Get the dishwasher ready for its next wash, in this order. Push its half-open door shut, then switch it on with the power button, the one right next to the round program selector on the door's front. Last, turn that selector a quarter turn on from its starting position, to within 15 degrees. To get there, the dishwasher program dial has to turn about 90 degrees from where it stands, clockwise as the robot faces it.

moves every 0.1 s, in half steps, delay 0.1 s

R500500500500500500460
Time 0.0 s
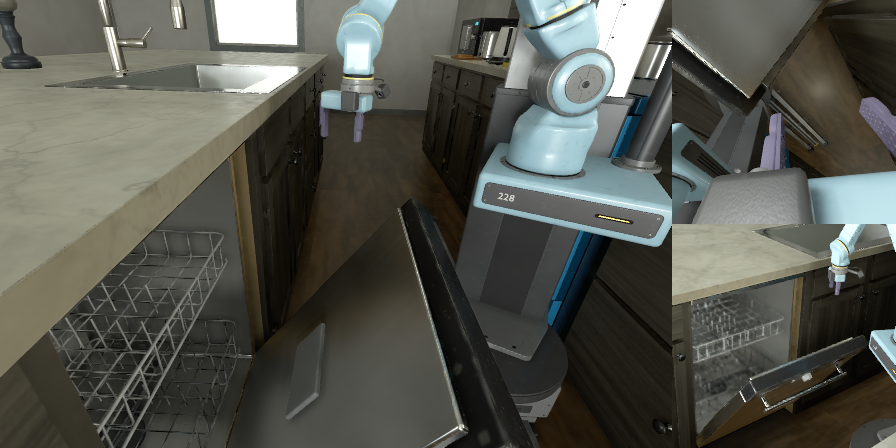C528 R512548441499600500413499550072e558430438

R507504489500502500460
R516510473500506502460
R530516449501512504460
R540522429501516504460
R550528415501520506466
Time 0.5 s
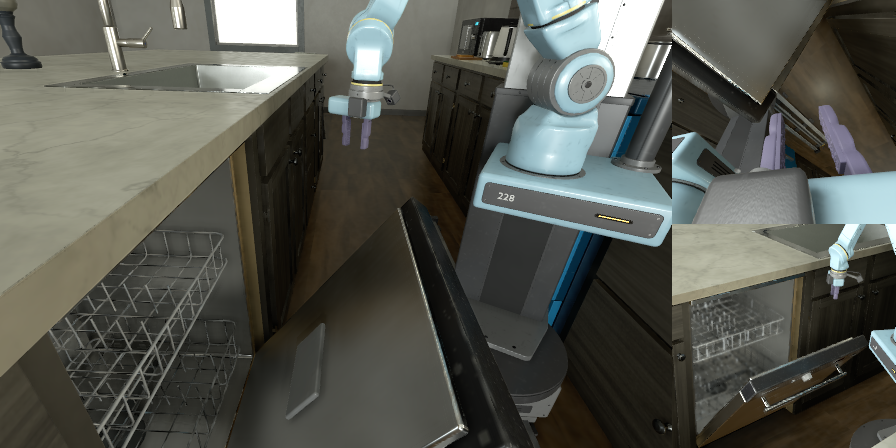C528 R517550433497600501417497555027e559430434

R553530409499524506500
R553530409499524506500
R553530409498524508500
R553530407498524508500
R553530407498524508500
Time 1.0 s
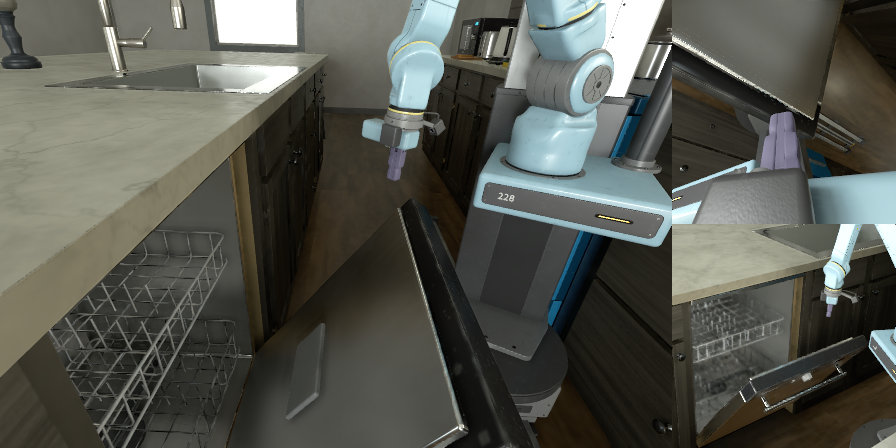C528 R531559408491600500431493572000e561431414

R553532409498524508500
R553530409498524510500
R553530409497524512500
R553530409497524514500
R551532411495522513500
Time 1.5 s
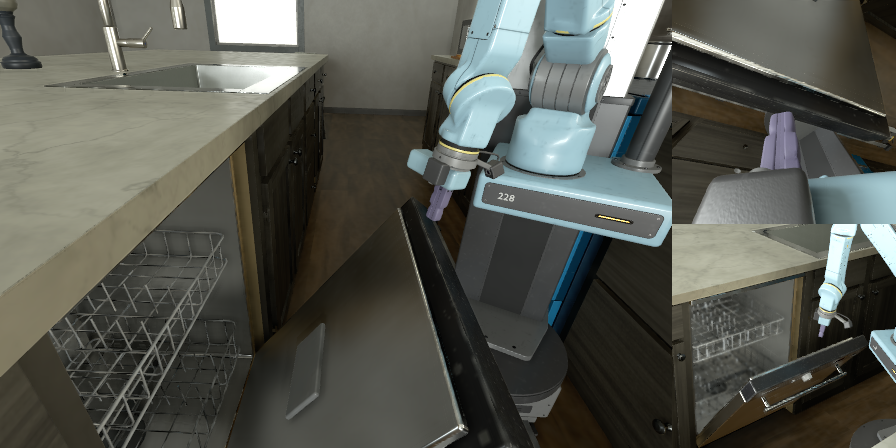C528 R545567383482598501450490586000e568436388

R551534409495522513500
R549536410495522515500
R545538410495522515500
R541546409493522515500
R535552409493522515500
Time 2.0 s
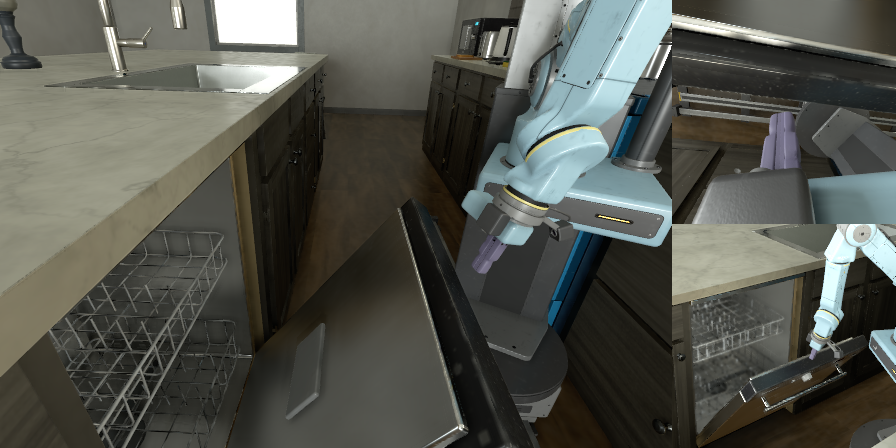C528 R558577358469595502471489595000e588447362

R523562415493522515500
R512572421491522514500e571592432
R493576429491522514500e554598440
R477574438491520514500
R467550454491516512500
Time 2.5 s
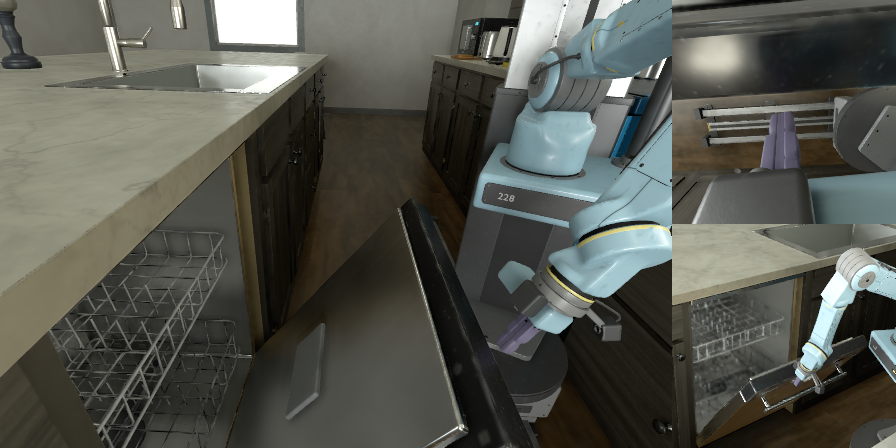C528 R561595336457590502493494600000e609470342

R459514474493512511500
R456486488494510509500
R460476497496506507500
R457468501498504510500
R442460501500502516500
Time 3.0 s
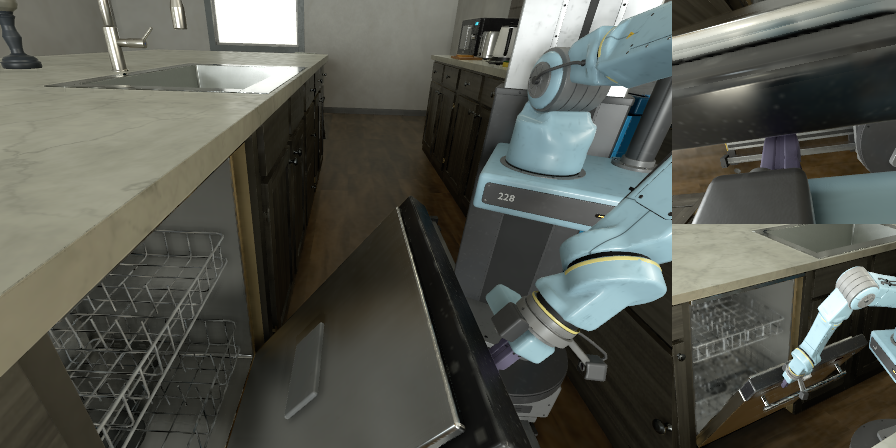C528 R551597331449586502503500600000e615481337

R426450502501500525500
R409440502501500531500
R395432503501500533500
R393434503502498535500
R387436503502498537500
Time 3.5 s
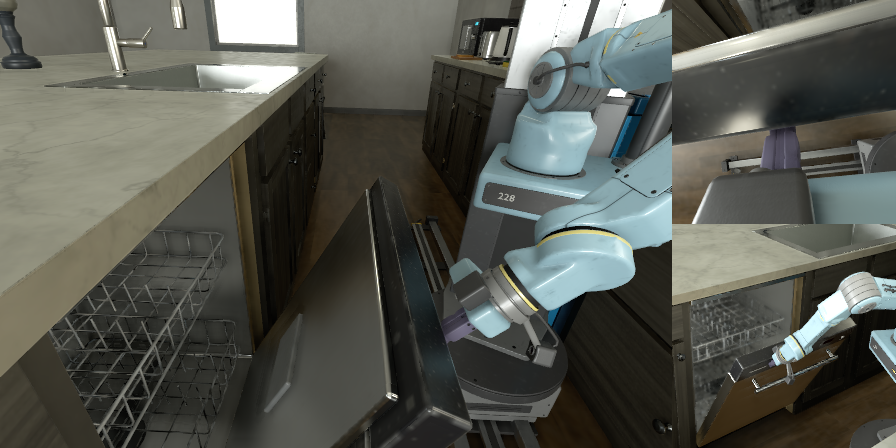C528 R530583332430571503505500600000e618484337

R388440504502500537500
R387444503502500537500e459528493
R385446503501498539500e448532495
R383450503501498539500
R385456503502500537500
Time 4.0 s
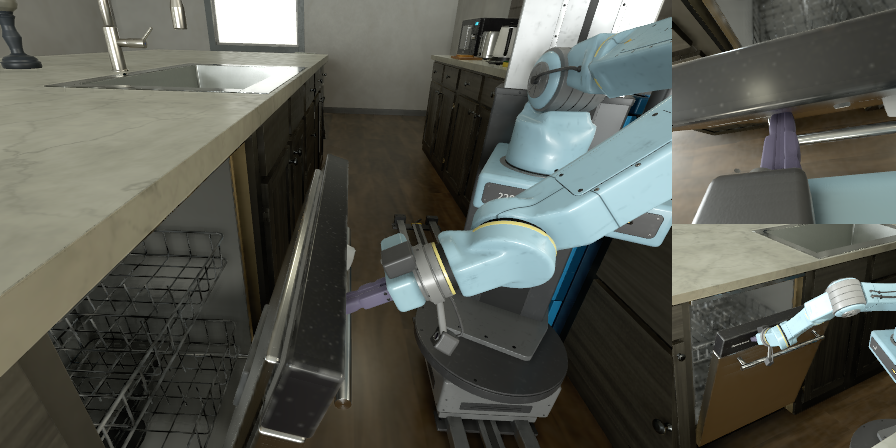C528 R501569334410544504504500600000e608491335

R387462503500500535500
R384466505500500535500
R388472506502500535500
R392478507503500533500
R403484505502498527500
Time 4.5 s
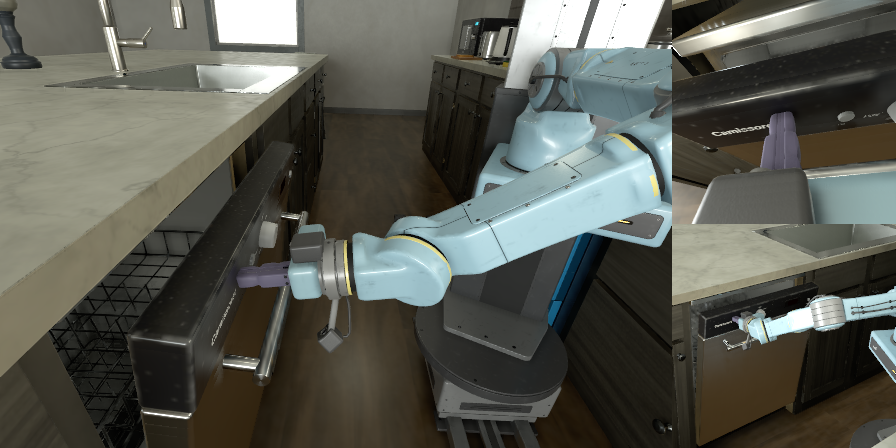C528 R470560335401513504505500600000e593509334

R419490504500500518500
R439494505500500510500
R452496504501500504500
R460496503500500502500
R458496503
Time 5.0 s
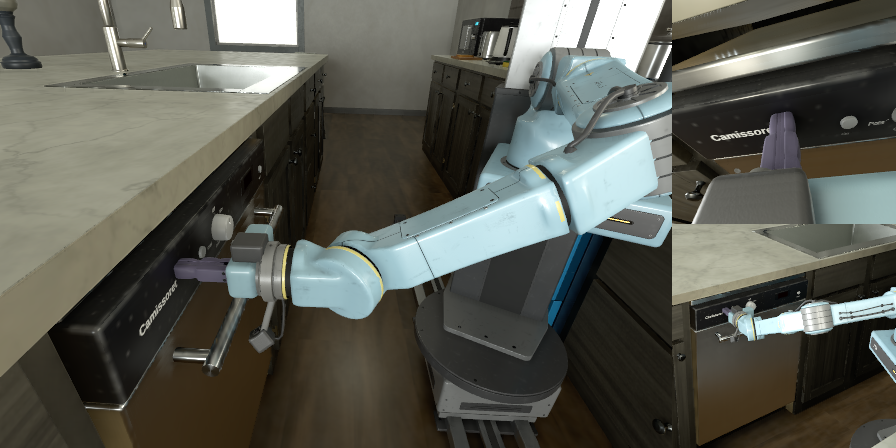C528 R455558335400500504504500600000e578521339

R459496501
R461498501
R465498502
R467498503
R467498503
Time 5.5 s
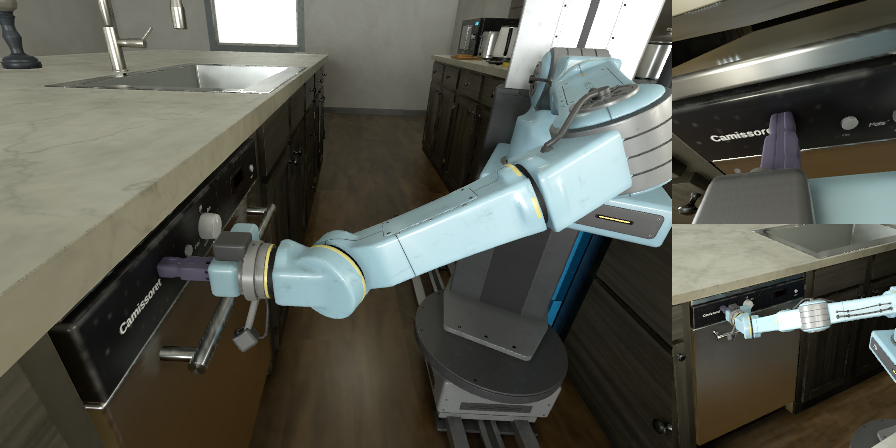C528 R450558335400499504504500600000e573521341

hold
hold
R494498501
R515498505
R533506528
R541520548
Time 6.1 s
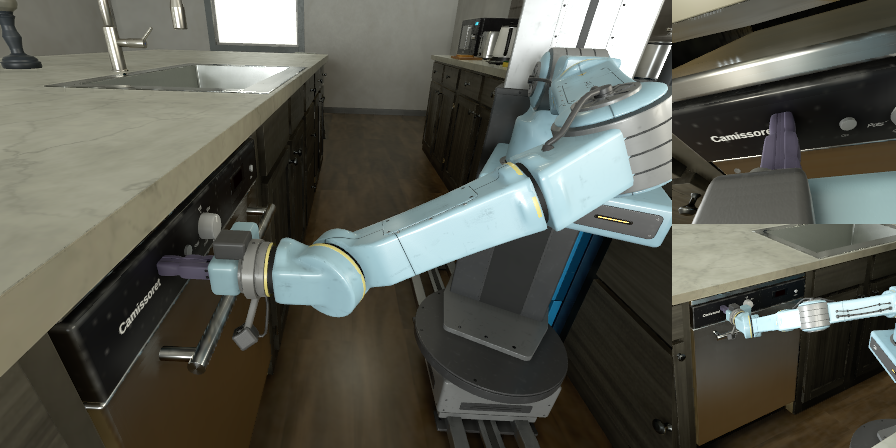C528 R451557336400499504504500600000e574521340

R523526564
R504522566
R483516548
R474508523
R475504509
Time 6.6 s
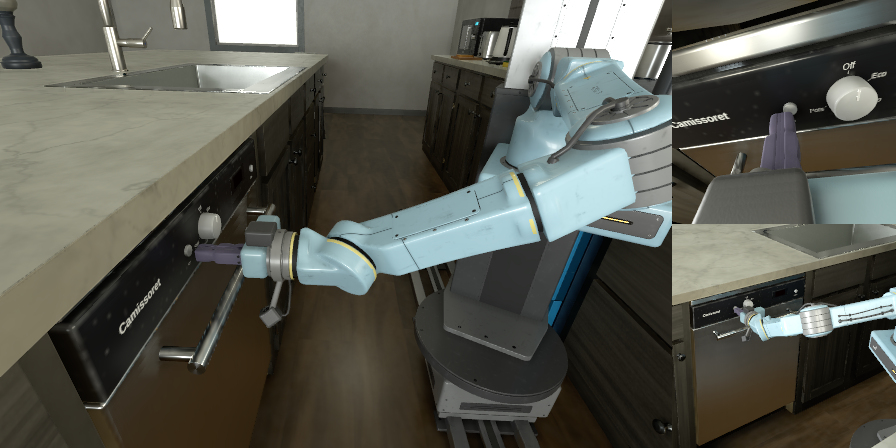C528 R455562350400500504504500600000e577524340

R485500503
R490500500
R488500499
hold
R494500499
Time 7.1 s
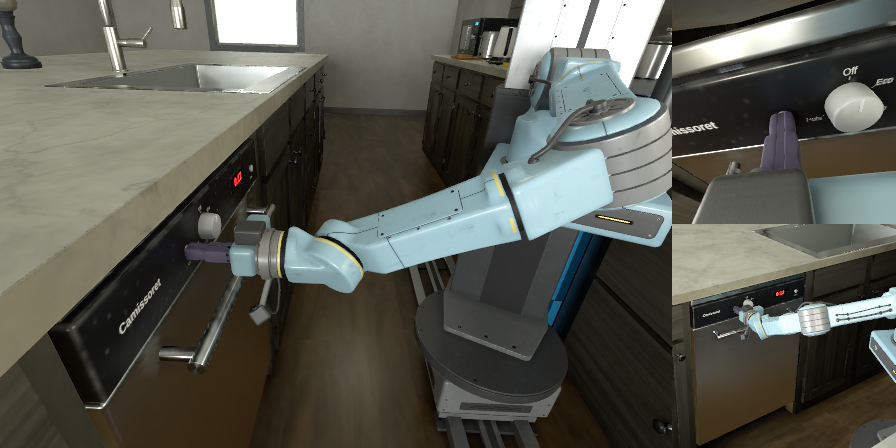C528 R451563351400500504504500600000e574525341

R515500497
R537498500500500500540
R547496519500500500540
R541494536500500500540
R522492540500500500540
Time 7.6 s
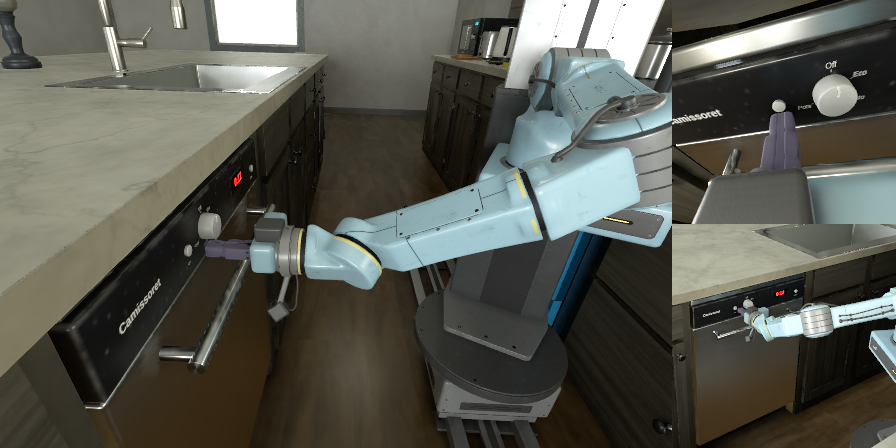C528 R459563354400500504504500600000e579523339

R505492532500500500540
R500498520500500500540
R500500508500500500540
R500500500500500500540
R498500500500500500529
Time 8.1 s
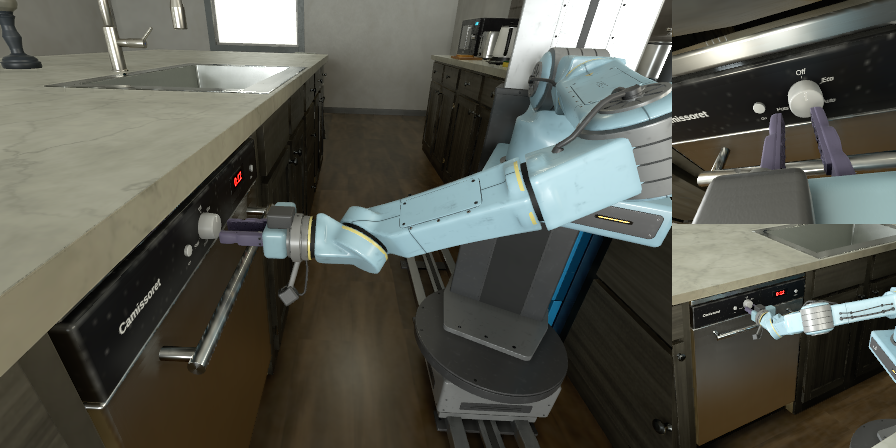C528 R460561360400500504504500600033e579521338

hold
R500500500
hold
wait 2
R485500503
R472498504
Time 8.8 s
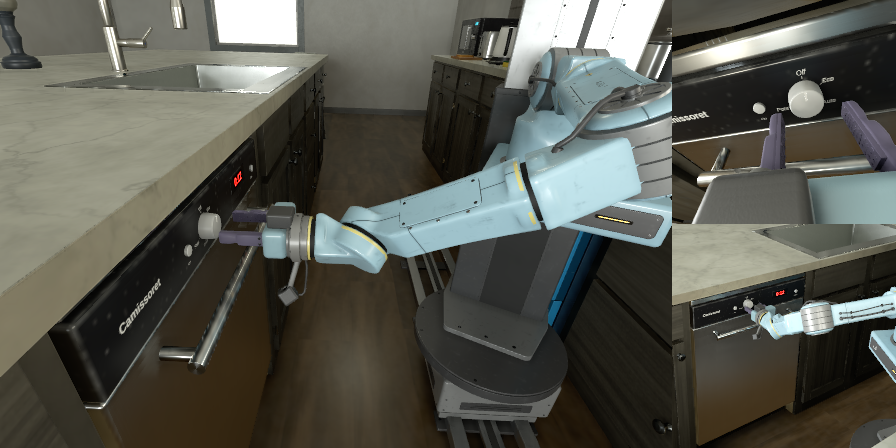C528 R460561360400500504504500600055e579520339

R468500505
R474500505500500500493
R480500506
R487500503500500500490
R493500505
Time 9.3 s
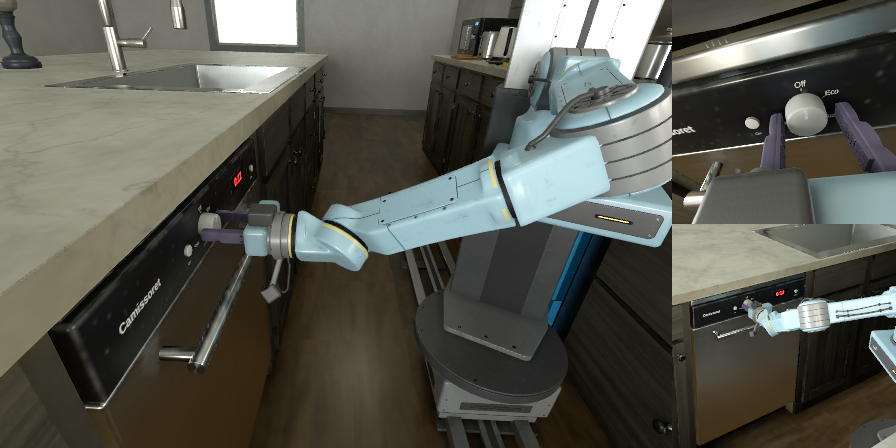C528 R453561361400500504504500600048e573521341

R497500503500500500460
R500500502500500500460
R500500500500500500461
hold
R500500500498500500500
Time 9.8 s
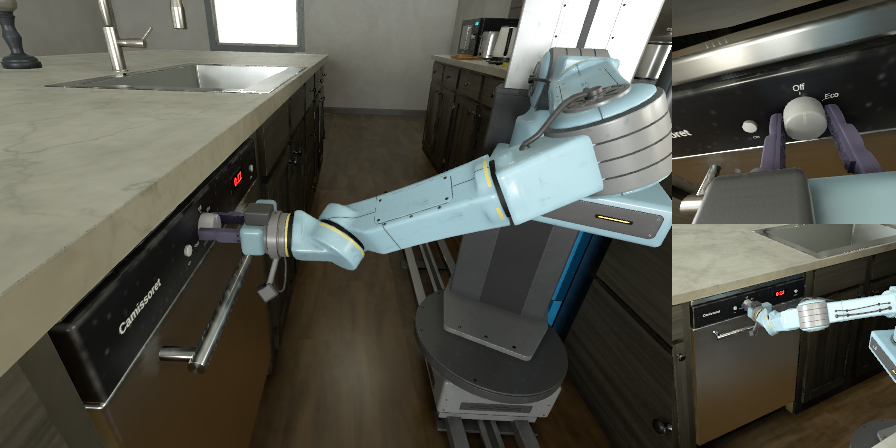C528 R452561362400500504504500600039e572521342

R500498500485500501500
R500494500469500501500
R500492502451500501500
R502490502434500502500
R501488504424502501500
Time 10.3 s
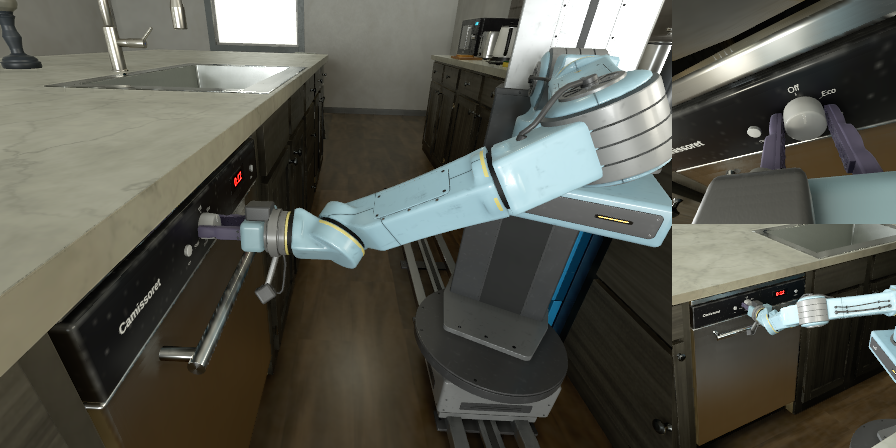C528 R452560362400500504504522598039e570517342

R501488506418502502500
R500490508418502502500
R500492508418502502500
R500494508420502501500
R500496508426500500500
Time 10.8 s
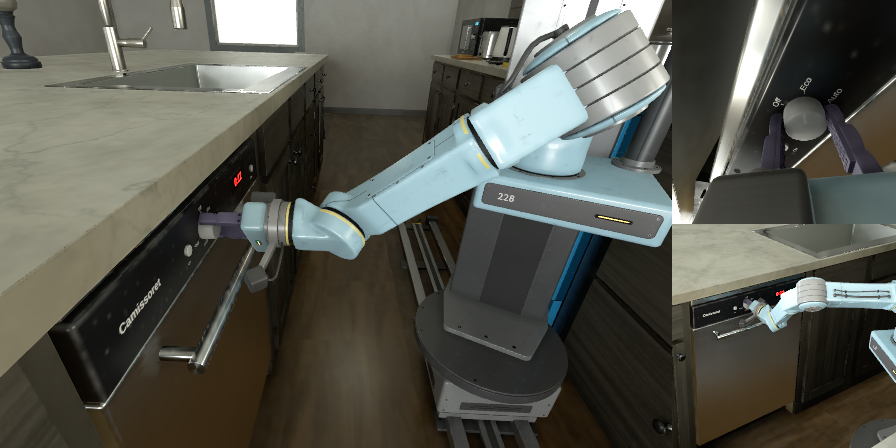C528 R453557364400499504501582557039e564505346

R501496506434500500500
R501498506445500500500
R502498502461500500500
R500500500476500499500
R500500498488500497500
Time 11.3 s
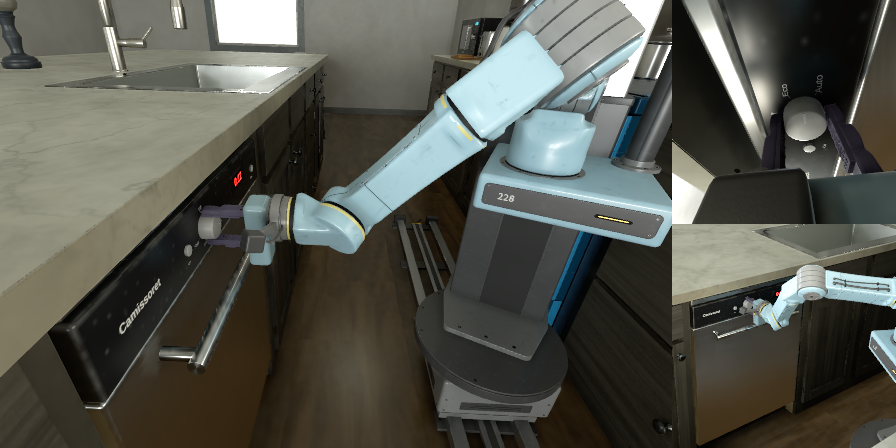C528 R453556367400499504499600505039e559499350

hold
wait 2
R500500498
R500500500500500498520
R502498500
R502496498
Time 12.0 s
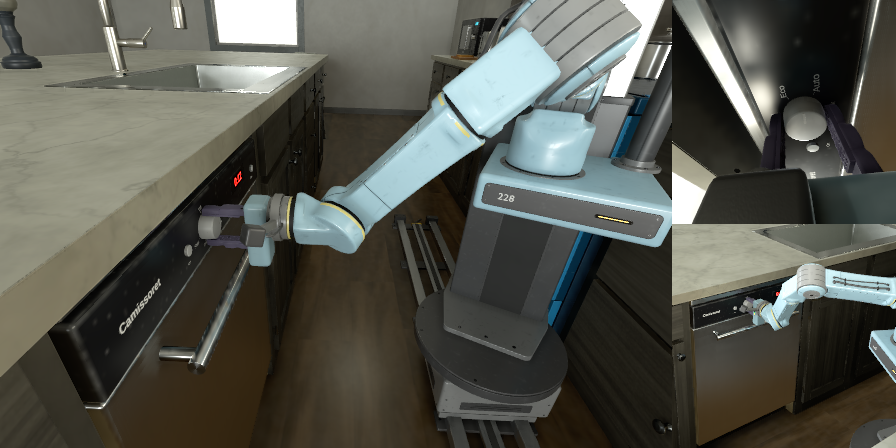C528 R453556367400499504499600500039e558498351

R506494501
R512494501500500498513
R531494499
R552496497
R570498497
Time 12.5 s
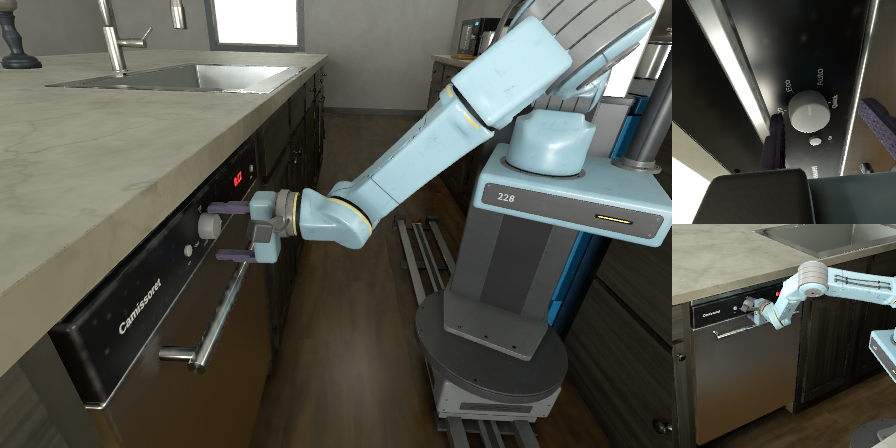C528 R456555367400500504500600500071e561495350

R576500499e554494471
R572500498
R560498497
R539500499
R519500498
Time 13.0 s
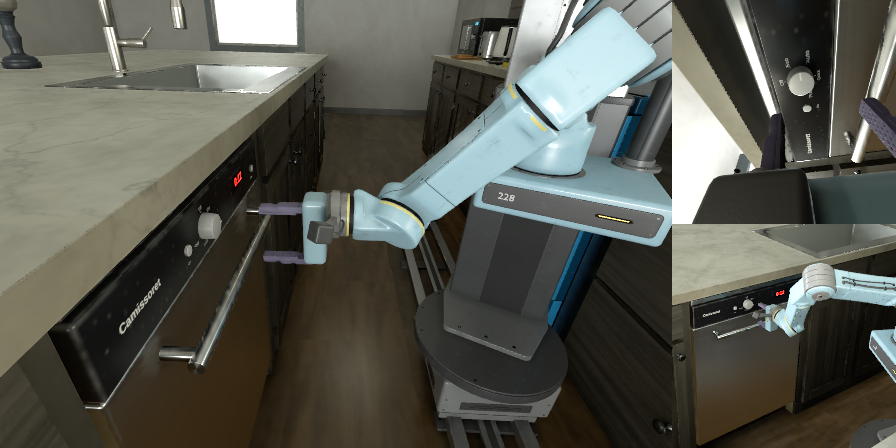C528 R475555366400501504501600500071e574492343

R508500500
hold
hold
hold
hold
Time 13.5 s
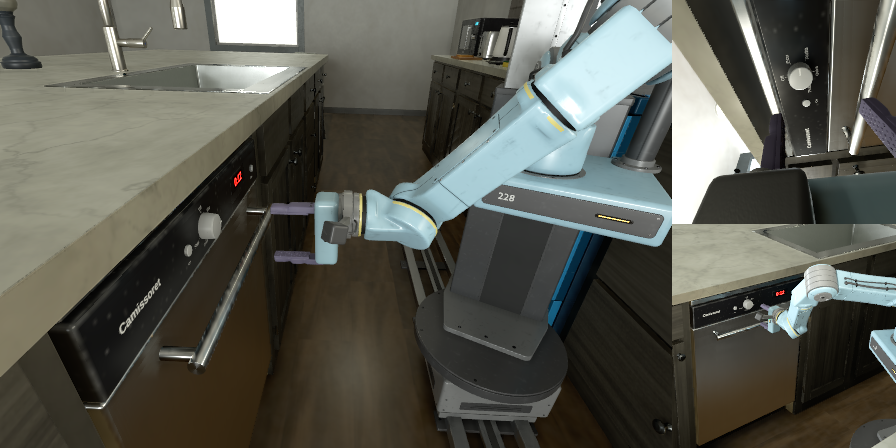C528 R478555366400500504500600500071e576492342

hold
hold
hold
hold
hold
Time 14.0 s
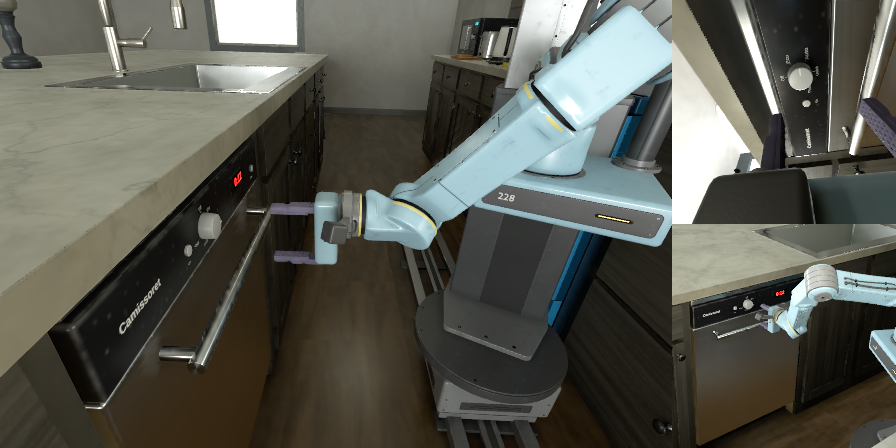C528 R478555366400500504500600500071e576492342

done
